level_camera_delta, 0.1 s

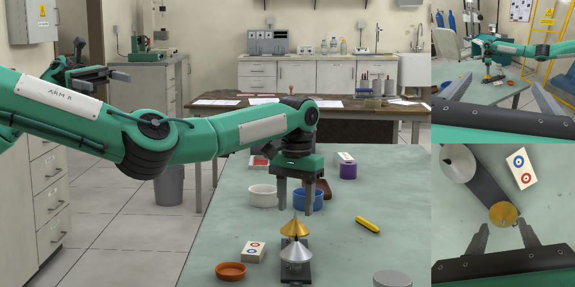R 170 410 1183, 0 100 0, -81 0 58, 54. L -282 161 1475, 72 7 -69, -70 9 -71, 110. Camera 509, 0 22 98, 100 1 0

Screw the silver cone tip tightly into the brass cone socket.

R498481498502496493513 L500500500500500500500
